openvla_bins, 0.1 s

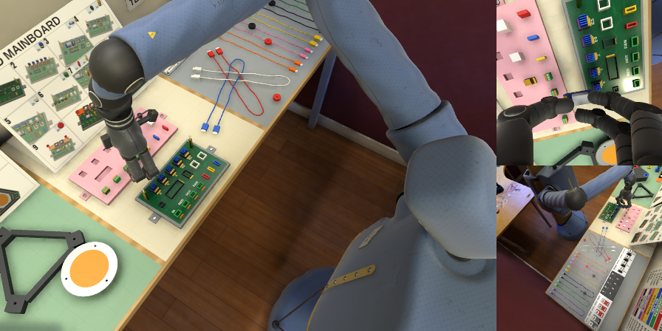R -277 8 920, -6 58 81, 63 65 -42, 11, tips 0 -20 159, 15 22 161, -15 4 158. Base. Camera 1618, 3 -52 -85

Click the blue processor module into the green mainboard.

135 130 127 126 144 157 0 128 128 128 128 128 128 128 128 128 128 128 128
